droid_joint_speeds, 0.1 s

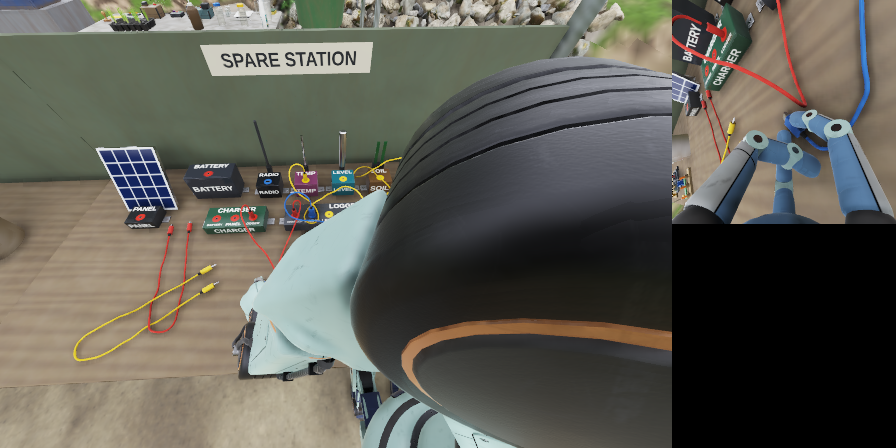R joints -66 18 137 -117 42 -32, 270 379 34, 66 30 -69, -63 -28 -73, 24, tips 0 28 102, 14 8 147, -14 8 147. Torso joints 141. Base. Head -3 54. Camera 57 206 581, 58 -3 -81, -5 -100 0

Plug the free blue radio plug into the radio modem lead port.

[-0.01, 0.16, 0.02, -0.18, 0.16, 0.21, 0.83, 0.000, 0.000, 0.000, 0.000, 0.000, 0.000, 0.000, 0.000, 0.000, 0.000, 0.000, 0.000, 0.00, 0.00, 0.00]
